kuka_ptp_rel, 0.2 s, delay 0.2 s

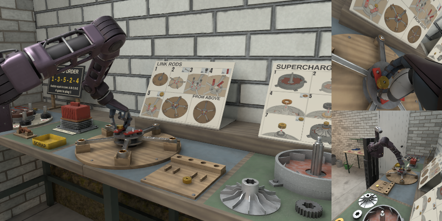R joints 115 12 -132 109 67 -67 125, 509 -34 89, 0 -1 -100, 92 -38 0, 28, tips 11 18 105, 20 57 105, 6 60 106, -8 36 47, -18 35 43. Torso joints 634. Base. Camera -119 -917 384, 69 69 -22, 70 -71 -1

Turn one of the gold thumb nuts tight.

PTP_REL {A1 -0.51, A2 4.92, A3 -0.32, A4 -2.55, A5 4.62, A6 15.33, A7 -26.55}
GRIP(28.0)
SET_middle({middle_x -1.0, middle_y -0.9, middle_z -0.2})
SET_little({little_x -1.1, little_y 0.7, little_z 0.9})
